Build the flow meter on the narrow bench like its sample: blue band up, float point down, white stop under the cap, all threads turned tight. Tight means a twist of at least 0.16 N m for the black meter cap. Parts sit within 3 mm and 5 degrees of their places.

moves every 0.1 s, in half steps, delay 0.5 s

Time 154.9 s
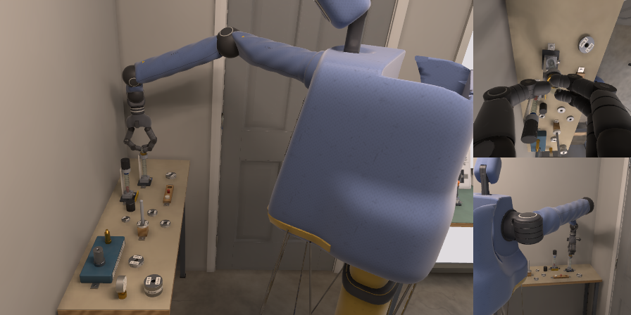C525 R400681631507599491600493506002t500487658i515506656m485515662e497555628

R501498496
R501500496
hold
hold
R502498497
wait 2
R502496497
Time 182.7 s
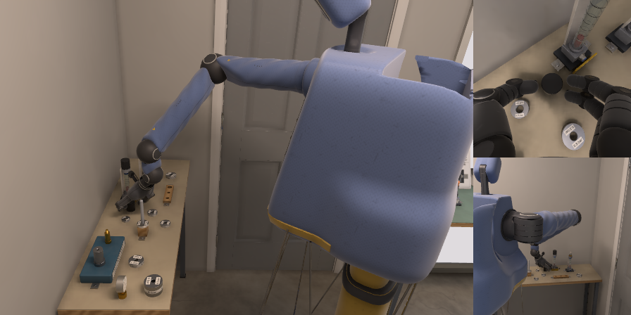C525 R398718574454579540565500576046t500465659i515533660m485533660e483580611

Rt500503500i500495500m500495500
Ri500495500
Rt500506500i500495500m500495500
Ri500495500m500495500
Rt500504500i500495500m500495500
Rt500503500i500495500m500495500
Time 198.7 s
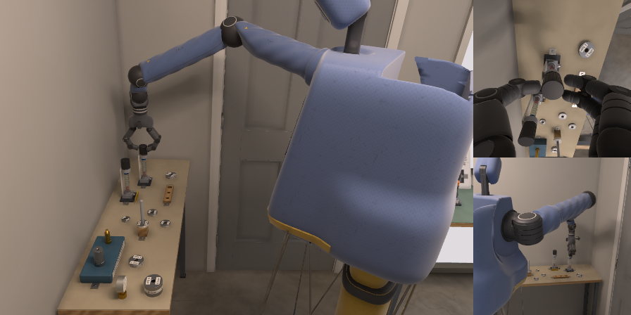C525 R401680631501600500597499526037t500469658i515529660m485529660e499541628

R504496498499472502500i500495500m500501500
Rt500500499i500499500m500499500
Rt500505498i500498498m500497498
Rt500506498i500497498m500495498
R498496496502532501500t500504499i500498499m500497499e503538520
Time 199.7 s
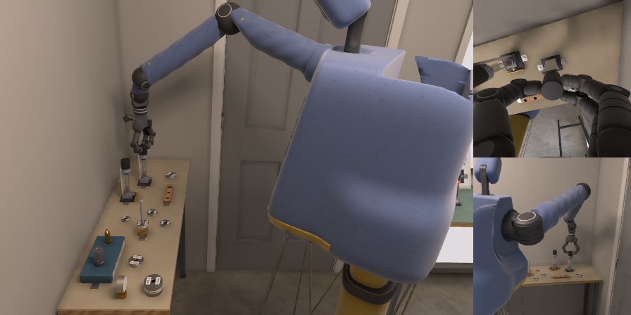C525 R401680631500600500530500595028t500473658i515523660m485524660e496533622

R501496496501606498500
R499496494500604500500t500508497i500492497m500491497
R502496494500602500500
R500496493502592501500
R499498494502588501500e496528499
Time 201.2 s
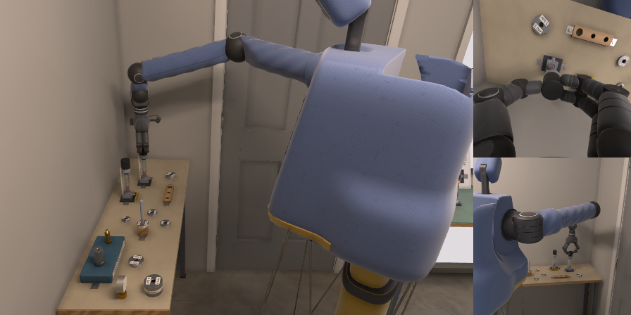C525 R401680631500600500502500400027t500473658i515522660m485523660e505563637

R498498496503600500500
R498498496502600501500
R498498496500600500500t500508497i500494497m500493497
R500498497500598500500t500504499i500497499m500497499e490522493
R500498497501596498500t500499500i500501500m500501500
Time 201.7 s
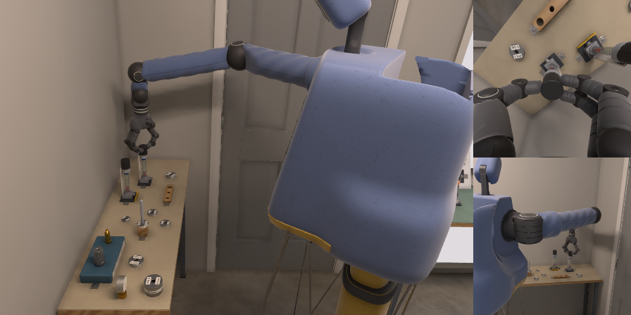C525 R401680631500600499420499440027t500473658i515522660m485523660e507571638

R500498497501558498500t500498500i500502500m500502500e489506489
R500498497500482500500t500497500i500503500m500503500
R501496496500422500500t500496500i500504500m500504500e495478494
R502498497500400500500i500504500m500504500
R500494497500398500500i500504500m500504500
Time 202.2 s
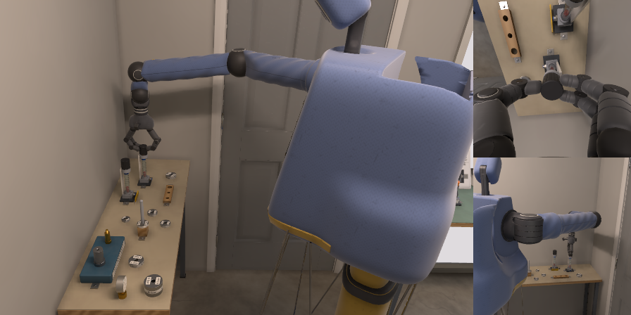C525 R401680631499600500402499520027t500473658i515522660m485523660e508576639

R500496497500400500500t500501500i500503500m500502500e487476490
R501496496498400499500
R501496496500400500500
R501496496500402500500
R501494498500400500500t500501500e487472487
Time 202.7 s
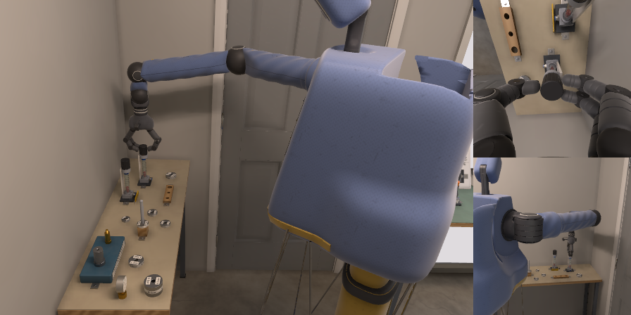C525 R401680631500600500400500499036t500468658i515526660m485527660e507573639

R501496498500400500500
R501496498500402500500
R502498497498400499500
R501496498500400500500e487474485
R500496497500398500500
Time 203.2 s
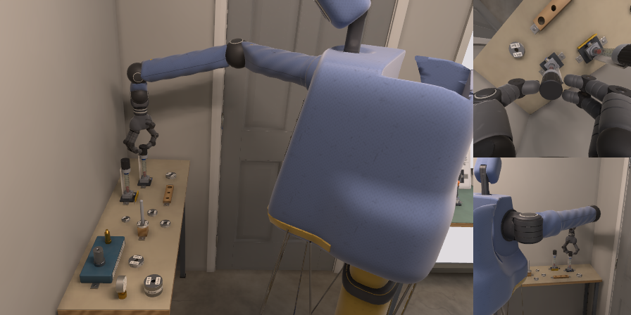C525 R401680631500600500451500413038t500469658i515529660m485529660e505564637

R501496496500396500500e485470481
R501494496499396502500
R502496497499396502500
R502496497500394500500e481470475
R500496497500394500500
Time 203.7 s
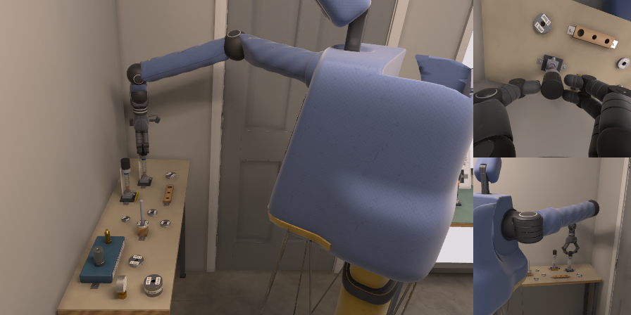C525 R401680631501600500533500406037t500470658i515529660m485529660e503557635

R500496497500394500500
R501496498500392500500e480466470
R502496497500390500500
R502496497499392502500t500503500i500496500m500496500
R501496498499396502500t500505500i500495500m500495500
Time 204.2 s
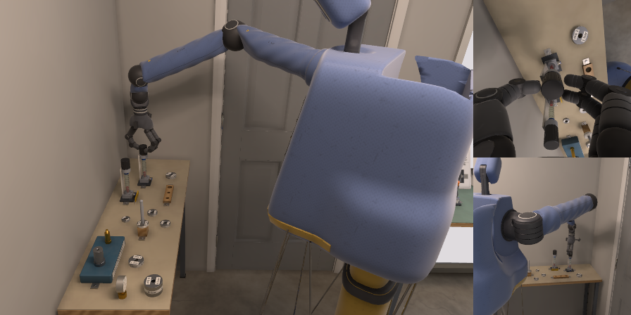C525 R401680631500600500597500476037t500470658i515529660m485529660e501547631

R501496498500402500500i500495500m500495500
R501496496500430500500t500499500i500495500m500495500e486496482
R502496497500468500500i500495500m500499500
Rt500501499i500499499m500498499
Rt500506498i500497498m500497498
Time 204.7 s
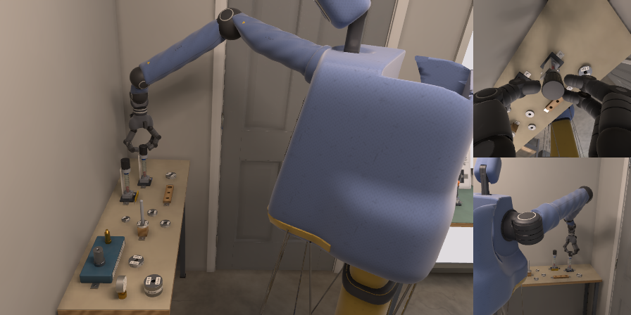C525 R401680631500600500564500577034t500471658i515527660m485527660e496534622

Rt500507497i500497498m500496498
Ri500496498m500496498
Rt500507498i500495498m500494498
hold
hold
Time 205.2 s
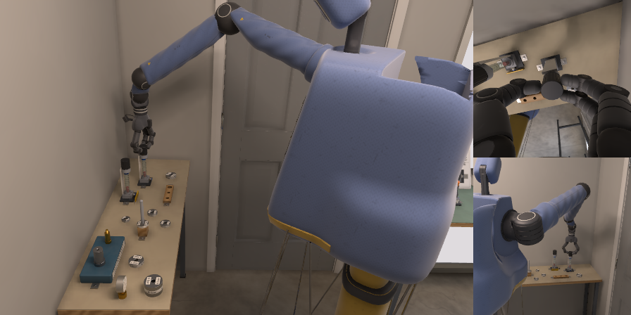C525 R401680631500600500527500596029t500471658i515523660m485523660e495531620

R500496497500544500500e508544526
R500496497500588500500
R501496498500606500500t500507497i500493497m500492497
R501496496500610500500t500508496
R501496496502608501500t500509496i500492497m500491496
R501496496502606501500
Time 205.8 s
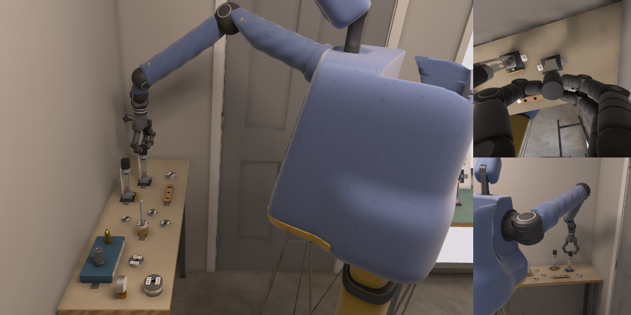C525 R401680631500600500539499592027t500474659i515523660m485524661e496534622

R501498496500604500500
R499496494500604500500
R500496493500598500500
R500498493500592500500
R499498494500588500500e496526499
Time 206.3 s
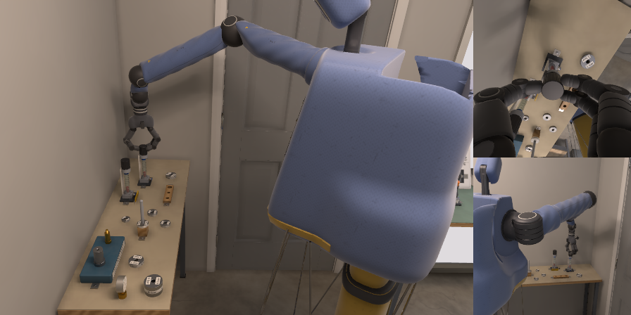C525 R401680631500600500597500526027t500474659i515523660m485524661e500544630

R499496494502594501500
R499496494502600501500
R499498494500602500500e497536500
R499498494500600500500
R498498493503600500500
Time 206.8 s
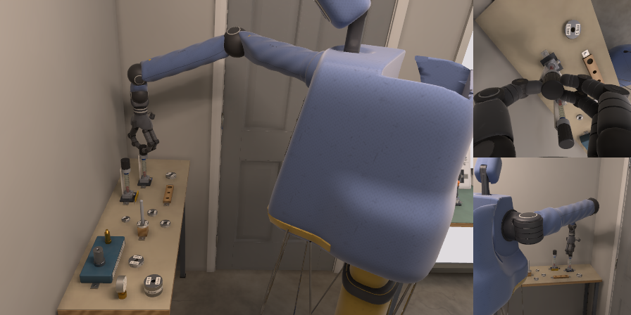C525 R401680632501600499573499432027t500474659i515523660m485523661e503555635

R498496493501600498500
R498498493500600500500
R498498496502600501500
R498496496503600500500e495528494
R498496496501598498500
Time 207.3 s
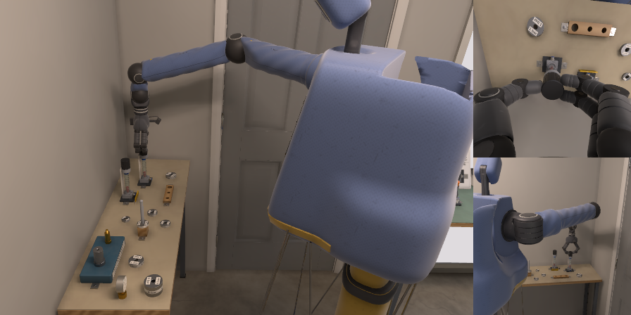C525 R401680632500600500487500401027t500474659i515522660m485523660e505563637

R496498495500598500500
R498498496502600501500
R498496496500600500500t500507497i500495498m500495498e495522494
R498496496500600500500t500503499i500498499m500498499
R499498494501594498500t500499500i500501500m500501500
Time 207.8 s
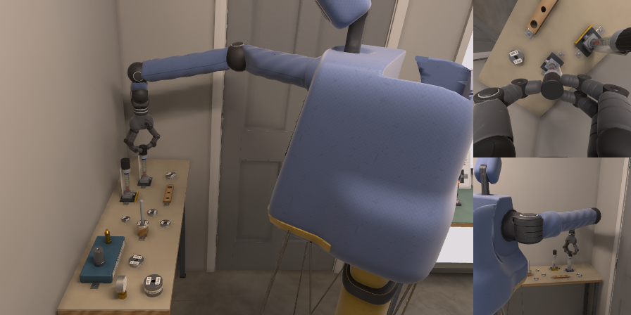C525 R401680631500600500412500453027t500473659i515522660m485523660e506571638

R501498496501538498500t500498500i500503500m500503500e487502490
R498498496500458500500t500497500i500504500m500504500
R500496497500412500500t500496500i500505500m500505500
R501494498500400500500t500497500i500505500m500504500e489472491
R502496497500398500500
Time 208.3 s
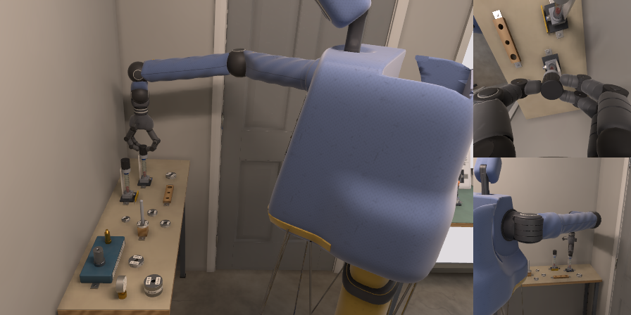C525 R401680631500600500409500542028t500472659i515522660m485523660e507578639

R502496497500400500500t500501500
R501498496500400500500t500502500
R501496496498400499500
R501496496498400499500e486474489
R500496497500400500500
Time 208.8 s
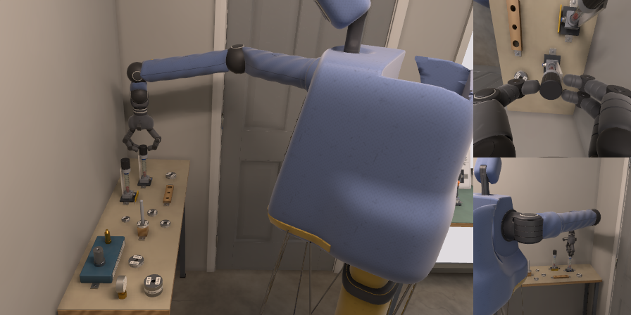C525 R401680631500600500401500484038t500468659i515528661m485528660e506572638

R501496498500400500500
R501496498499400502500e490474490
R501496498499400502500
R500494497500400500500
R502498494500398500500
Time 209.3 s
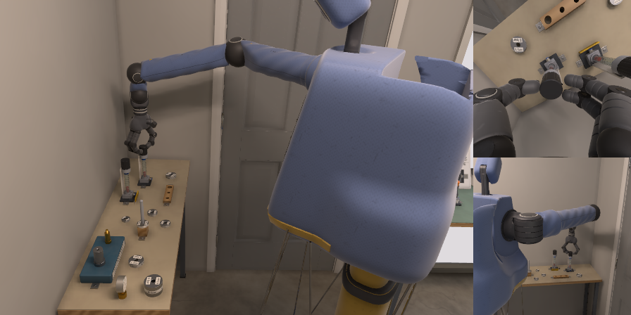C525 R401681631500600500464500407038t500469659i515529661m485529661e505563637

R501496496500396500500e486470482
R501496498500394500500
R501496498500396500500
R502496497500396500500e484466475
R501496498499394502500
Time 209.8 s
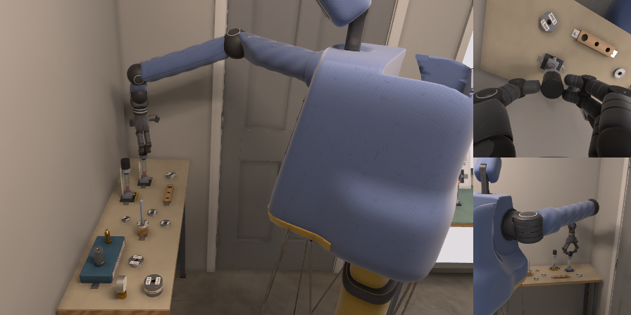C525 R401680631500600499556499417037t500469659i515529661m485529661e503555634

R501494498500392500500
R500494497500392500500
R501496496500390500500
R502498497499392502500t500505500i500494500m500494500e482466468
R501496498499398502500
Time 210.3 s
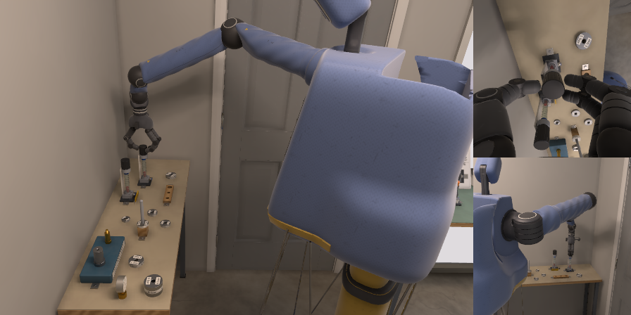C525 R401681631501600500600499502037t500469659i515529661m485529661e500544629

R502496497500408500500i500494500e484490478
R502496497500440500500t500498499i500494499m500499499
Rt500499499i500498499m500498499
Rt500504498i500497498m500496498
Rt500507497i500496498m500495498
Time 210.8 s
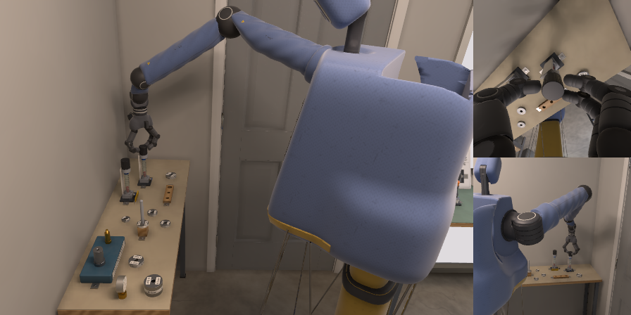C525 R401680631500600500551500586030t500472659i515525661m485525661e495532621

R501496496500504500500
R501496496502538501500t500507497i500495498m500494498e508542526
R501496496502578501500t500506498
R501496498500602500500t500506497i500493497m500492497
R501498496500608500500t500507497m500491497
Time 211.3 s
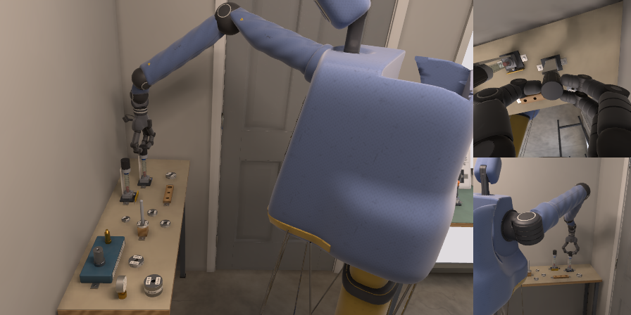C525 R401680631500600500527500596028t500473658i515522660m485523660e495531620

R501496496500608500500t500509497i500492497
R501496496500606500500
R499498494500606500500t500508496
R499498494500608500500t500508496i500492496m500491496
R500498493500606500500
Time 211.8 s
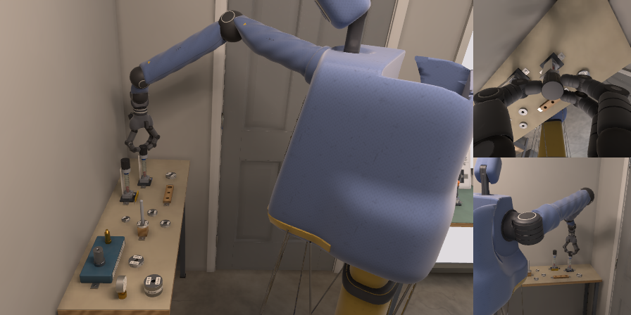C525 R401680631500600500582500557027t500474658i515522660m485524660e499541628

R500498493502604501500e501544508
R499498494502598501500e496524499
R499498494500590500500
R499498494500588500500
R498498493502594501500
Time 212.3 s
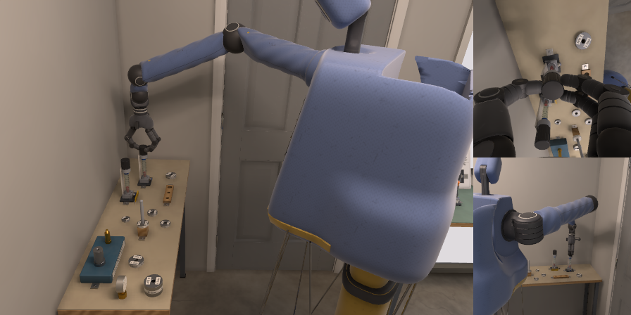C525 R401680632501600500592499461026t500474659i515522660m485523661e502553634

R498498493503598500500
R498498493501602498500e493536500
R496498495500602500500
R496498495502602501500
R498496496503602500500
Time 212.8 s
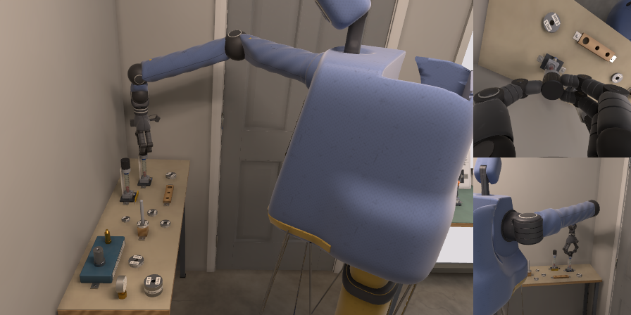C525 R401680632500600499537499407027t500474658i515522660m485523660e504558636

R498498496501600498500e494530495
R498498496500598500500
R498496496500598500500
R498496496500598500500
R498498496501598498500e491524488
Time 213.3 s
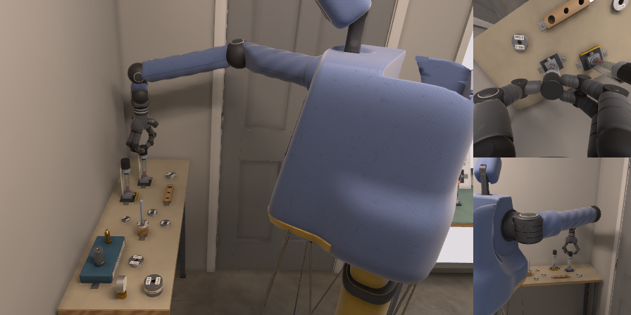C525 R401681631500600500437500422027t500473659i515522660m485522660e506569638

R500498497501596498500
R499498494500592500500e490510493
R501498496502582501500e491488496
R500498497500568500500e489470491
R500496497500556500500e484464491
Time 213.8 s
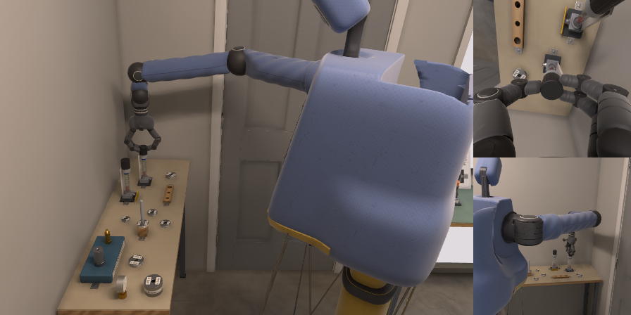C525 R401681631499600499400499494027t500473658i515521660m485522660e507575639

R501496498501544498500
R503496500501532498500t500510496i500496498e486474489
R504496498500520500500
R506496499500510500500e492488497
hold
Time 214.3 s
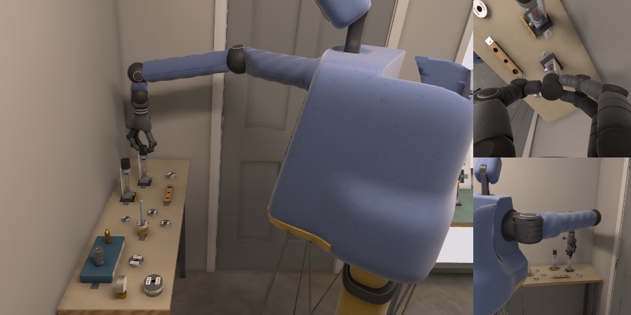C525 R400681631499600500426500567027t500473659i515520659m485523660e506570638

hold
hold
R502496497500500500500
hold
hold
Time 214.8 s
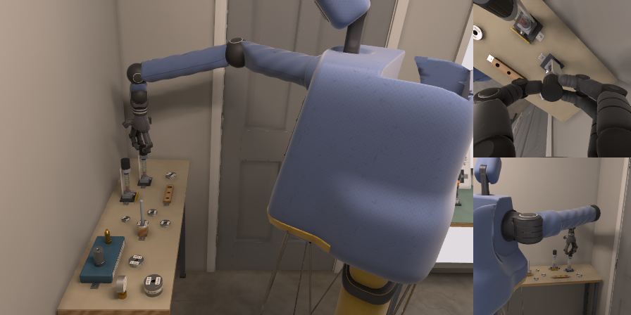C525 R400681631499600500437500578026t500473659i515519659m485524661e505565637

hold
R501496496500500500500
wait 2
Ri500497499m500489495
Rt500507497i500498499m500492496
Rt500502499i500499500m500497499
Rt500499500i500501500m500501500
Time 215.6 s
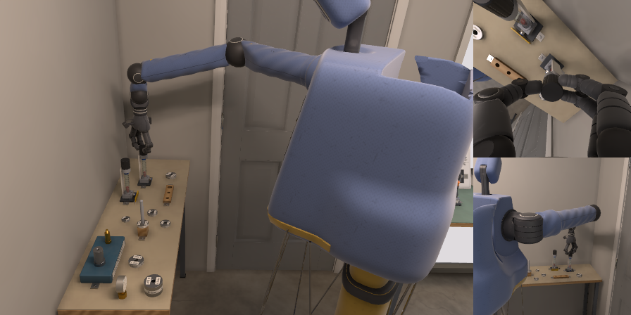C525 R400681631499600500437500577026t500474659i515519659m485524661e506565638

Rt500498500i500502500m500502500
Rt500497500i500504500m500503500
Rt500496500i500505500m500503500
Rt500492500i500512500m500508499
Rt500495500m500506499
hold
Rm500501500
R501496498
R503486500501496498500e490484493
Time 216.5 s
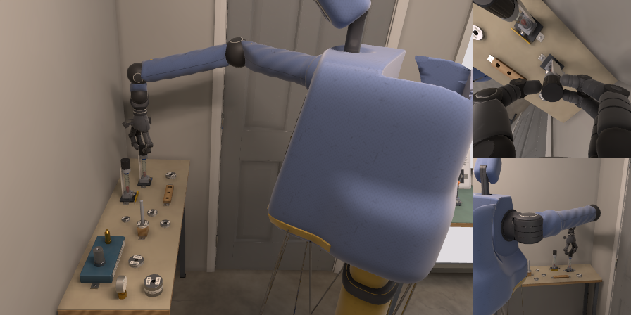C525 R400681630499600500437500578035t500469659i515524660m485529661e505565637

R504472501501488498500e492464491
R506450499500478500500e498456496
R508440496500470500500t500497503i500505507m500505506e504454498
R516440492506468505500t500493509i500507510m500507509e517458511
R528452483510470510500t500494508i500506508e539464528
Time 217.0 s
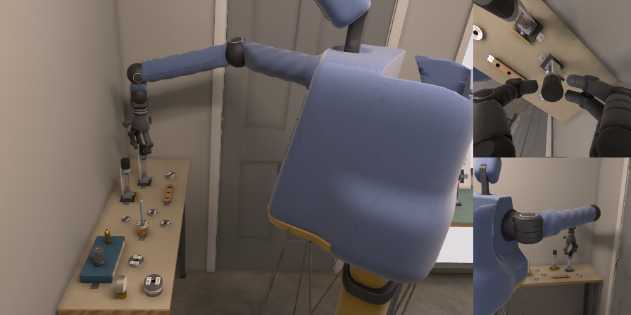C525 R400680631499600500437500577046t500465659i515533660m485534660e505564637

R536460480513474515500
R543470477517476518500m500500501
R544474476518478519500t500498501
R544478476518478519500t500500499
R544480476517476521500
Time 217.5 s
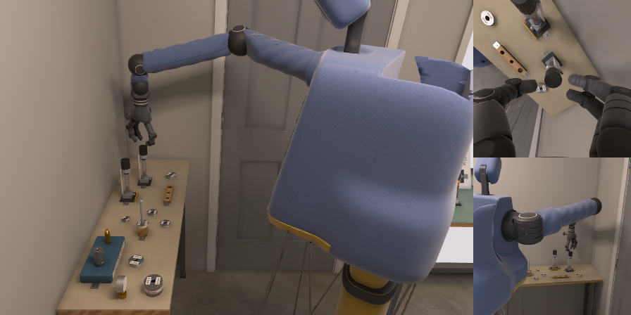C525 R403668630497600503420496560057t500460665i515539668m485540667e511550641

R544480476517476521500t500501500e560486533
R547480475517478521500
R545478474517478521500
R544482476517478518500
R541482479517480518500
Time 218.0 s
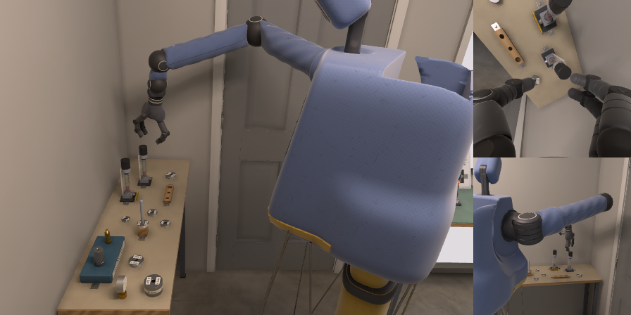C525 R413661625477596517412472538061t500458668i515541669m485541669e529544651

R535484481513482515500
R527486485510486513500e539504518
R519490489507490508500
R512492491504494505500
R506496495503498502500
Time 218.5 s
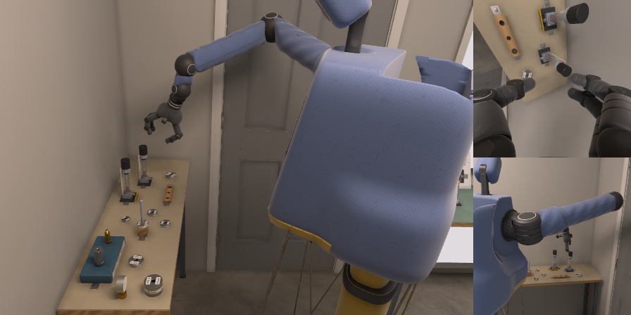C525 R425656619456586525413452513060t500458668i515541669m485541669e544541659

hold
hold
hold
hold
hold
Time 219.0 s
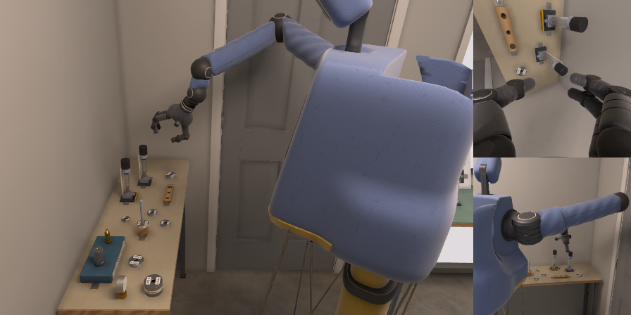C525 R430653617446580527417444501060t500458668i515541669m485541669e550541661

hold
hold
hold
hold
hold
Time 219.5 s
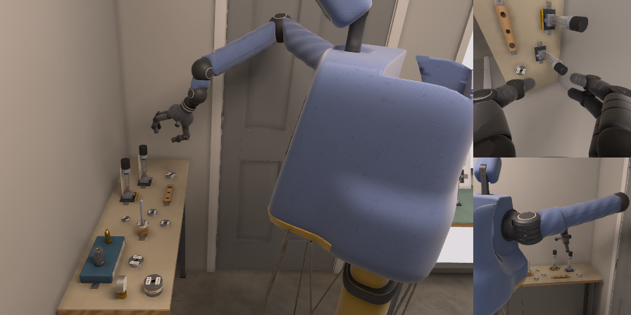C525 R430653617446579527417444500060t500458668i515541669m485541669e550541661

hold
hold
hold
hold
